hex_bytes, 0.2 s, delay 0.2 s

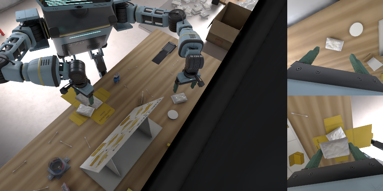R -225 923 607, 1 100 0, -82 1 58, 83. L 297 929 703, -1 100 -1, -94 -1 -33, 98. Base. Camera 1048, 7 82 57, 100 -8 0

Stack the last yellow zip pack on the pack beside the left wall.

7F083E96A80080080044C7D77F8A0680080080023D800800800
